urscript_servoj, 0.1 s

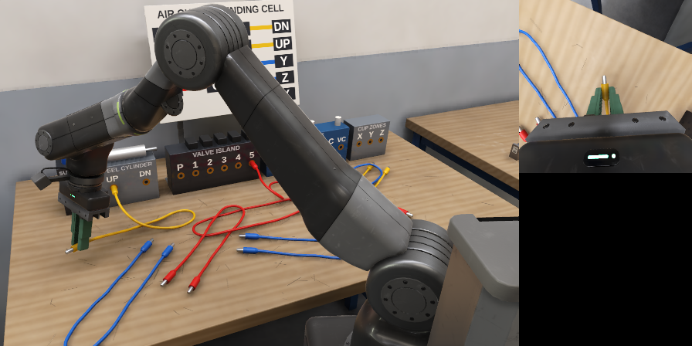R joints -63 56 60 16 61 -81, 356 571 58, -18 18 -97, 69 73 1, 12. Torso joints 478. Base. Camera -433 259 642, 88 -6 -48, -6 -100 2
servoj([-1.1035, 0.9707, 1.0433, 0.2878, 1.0600, -1.4126])
rq_move(226)
set_torso([0.478])
set_base([0.000, 0.000, 0.0000])

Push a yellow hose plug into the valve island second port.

servoj([-1.0690, 0.8726, 1.1227, 0.2605, 1.0152, -1.1407])
rq_move(254)
set_base([0.000, 0.000, -0.0001])
